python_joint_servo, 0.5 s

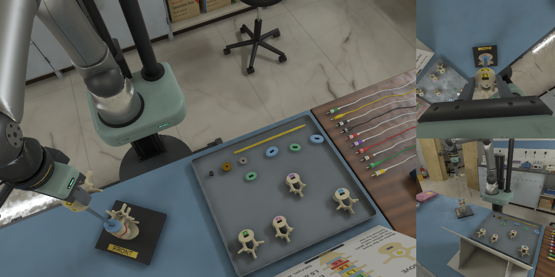R joints 1 5 -12 91 1 86 25, 458 -92 380, -1 0 -100, -62 -78 0, 47. Torso joints 472. Base. Camera 732 114 904, -47 12 -87, 37 92 -7
arm.servo_j([0.021, 0.082, -0.211, 1.580, 0.017, 1.492, 0.439])
arm.gripper.move(0.047)
torso.move(0.472)
base.move(0.000, 0.000, 0.000)

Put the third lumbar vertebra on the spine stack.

arm.servo_j([0.022, 0.090, -0.208, 1.723, 0.019, 1.340, 0.437])
arm.gripper.move(0.037)
